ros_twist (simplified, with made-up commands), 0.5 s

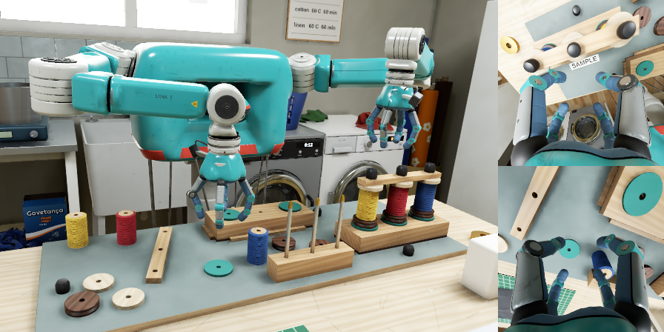R 444 -111 110, -1 0 -100, 41 91 0, 63, tips 0 -39 123, 39 0 123, 0 38 123, -39 0 123. L 421 306 232, 0 0 -100, 45 -89 0, 61, tips 0 37 123, 37 0 123, 0 -37 123, -37 0 123. Base. Camera 1123 -358 422, -88 39 -28, 39 92 5

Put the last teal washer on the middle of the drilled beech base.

right_twist: {linear: {x: 0.070, y: -0.035, z: -0.093}, angular: {x: 0.00, y: 0.00, z: 0.00}}
right_gripper: {position: 0.063}
right_thumb: {thumb_x: 0.000, thumb_y: 0.000, thumb_z: 0.000}
right_index: {index_x: 0.000, index_y: 0.000, index_z: 0.000}
right_middle: {middle_x: 0.000, middle_y: 0.000, middle_z: 0.000}
right_ring: {ring_x: 0.000, ring_y: 0.000, ring_z: 0.000}
left_twist: {linear: {x: 0.000, y: 0.000, z: 0.000}, angular: {x: 0.00, y: 0.00, z: 0.00}}
left_gripper: {position: 0.061}
left_thumb: {thumb_x: 0.000, thumb_y: 0.000, thumb_z: 0.000}
left_index: {index_x: 0.000, index_y: 0.000, index_z: 0.000}
left_middle: {middle_x: 0.000, middle_y: 0.000, middle_z: 0.000}
left_ring: {ring_x: 0.000, ring_y: 0.000, ring_z: 0.000}
cmd_vel: {linear: {x: 0.000, y: 0.000}, angular: {z: 0.000}}
